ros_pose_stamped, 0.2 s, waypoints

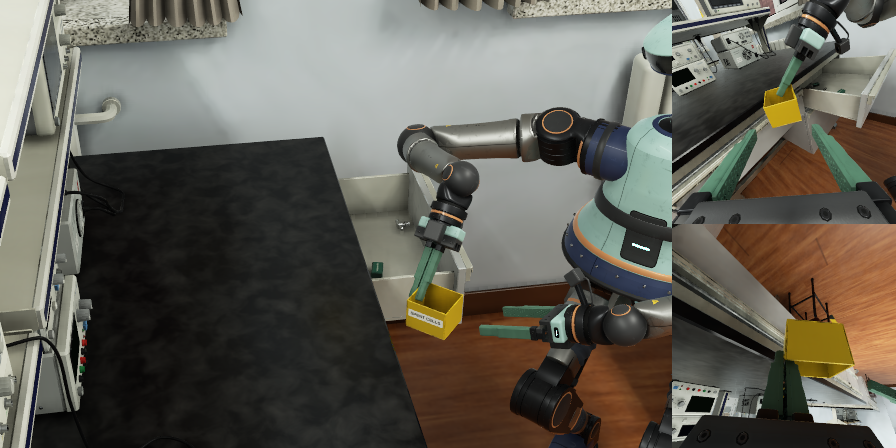R 512 -284 227, 67 3 -74, -5 100 0, 1. L 508 -120 237, 5 -93 -35, -99 1 -17, 80. Camera 1763 427 1306, -68 -49 -54, -58 81 0
right_pose: {position: {x: 0.5116, y: -0.2841, z: 0.2272}, orientation: {x: -0.023, y: 0.934, z: 0.008, w: 0.357}}
right_gripper: {position: 0.0011}
left_pose: {position: {x: 0.5078, y: -0.1197, z: 0.2368}, orientation: {x: 0.544, y: -0.617, z: 0.448, w: 0.351}}
left_gripper: {position: 0.0800}

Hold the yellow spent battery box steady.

right_pose: {position: {x: 0.5112, y: -0.2845, z: 0.2275}, orientation: {x: -0.022, y: 0.934, z: 0.009, w: 0.357}}
right_gripper: {position: 0.0000}
left_pose: {position: {x: 0.5134, y: -0.1290, z: 0.2215}, orientation: {x: 0.558, y: -0.570, z: 0.455, w: 0.395}}
